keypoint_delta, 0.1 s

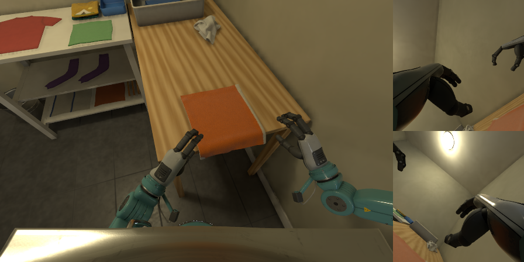R 252 430 284, -41 33 85, -19 -94 27, 60, tips 15 10 124, 21 84 125, 4 84 125. L -6 436 232, 55 34 77, -26 94 -23, 60, tips 15 -9 124, 21 -84 126, 4 -84 125. Base. Head 0 57. Camera 610, 0 84 54, 100 0 0

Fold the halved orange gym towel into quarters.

R500522500501504499499496501t500500500i500500500m500500500 L500521500499506498501498502t500499500i500500500m500500500
